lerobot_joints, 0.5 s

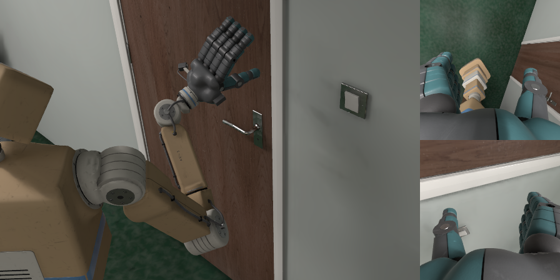R joints 14 26 125 -66 -71 61, 508 -514 1429, 48 -80 36, -34 21 92, 156, tips 0 -96 181, 43 93 184, 14 93 184, -14 93 184, -43 93 184. L joints 43 120 134 126 -94 -160, 296 341 1432, 26 10 -96, 85 -49 18, 156, tips 0 97 180, 43 -93 183, 14 -93 183, -14 -93 183, -43 -93 183. Torso joints 688. Camera -872 -509 2224, 78 6 -62, 2 -100 -8
{"right_j1.pos": 13.7, "right_j2.pos": 25.7, "right_j3.pos": 124.9, "right_j4.pos": -65.8, "right_j5.pos": -71.1, "right_j6.pos": 60.8, "right_grip.pos": 100, "right_thumb_x.pos": 0.0, "right_thumb_y.pos": -95.9, "right_thumb_z.pos": 180.6, "right_index_x.pos": 42.7, "right_index_y.pos": 93.0, "right_index_z.pos": 183.6, "right_middle_x.pos": 14.2, "right_middle_y.pos": 93.0, "right_middle_z.pos": 183.6, "right_ring_x.pos": -14.2, "right_ring_y.pos": 93.0, "right_ring_z.pos": 183.6, "right_little_x.pos": -42.7, "right_little_y.pos": 93.0, "right_little_z.pos": 183.6, "left_j1.pos": 43.2, "left_j2.pos": 120.0, "left_j3.pos": 134.2, "left_j4.pos": 126.0, "left_j5.pos": -93.7, "left_j6.pos": -160.2, "left_grip.pos": 100, "left_thumb_x.pos": 0.0, "left_thumb_y.pos": 96.6, "left_thumb_z.pos": 180.2, "left_index_x.pos": 42.7, "left_index_y.pos": -93.4, "left_index_z.pos": 183.4, "left_middle_x.pos": 14.2, "left_middle_y.pos": -93.4, "left_middle_z.pos": 183.4, "left_ring_x.pos": -14.2, "left_ring_y.pos": -93.4, "left_ring_z.pos": 183.4, "left_little_x.pos": -42.7, "left_little_y.pos": -93.4, "left_little_z.pos": 183.4, "t1.pos": 687.7}

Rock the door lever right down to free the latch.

{"right_j1.pos": 19.2, "right_j2.pos": 18.6, "right_j3.pos": 124.5, "right_j4.pos": -58.8, "right_j5.pos": -82.4, "right_j6.pos": 32.3, "right_grip.pos": 100, "right_thumb_x.pos": 0.0, "right_thumb_y.pos": -95.8, "right_thumb_z.pos": 180.6, "right_index_x.pos": 42.7, "right_index_y.pos": 92.8, "right_index_z.pos": 183.7, "right_middle_x.pos": 14.2, "right_middle_y.pos": 92.8, "right_middle_z.pos": 183.7, "right_ring_x.pos": -14.2, "right_ring_y.pos": 92.8, "right_ring_z.pos": 183.7, "right_little_x.pos": -42.7, "right_little_y.pos": 92.8, "right_little_z.pos": 183.7, "left_j1.pos": 43.3, "left_j2.pos": 119.9, "left_j3.pos": 134.2, "left_j4.pos": 126.0, "left_j5.pos": -93.8, "left_j6.pos": -160.2, "left_grip.pos": 100, "left_thumb_x.pos": 0.0, "left_thumb_y.pos": 96.6, "left_thumb_z.pos": 180.2, "left_index_x.pos": 42.7, "left_index_y.pos": -93.4, "left_index_z.pos": 183.4, "left_middle_x.pos": 14.2, "left_middle_y.pos": -93.4, "left_middle_z.pos": 183.4, "left_ring_x.pos": -14.2, "left_ring_y.pos": -93.4, "left_ring_z.pos": 183.4, "left_little_x.pos": -42.7, "left_little_y.pos": -93.4, "left_little_z.pos": 183.4, "t1.pos": 687.7}
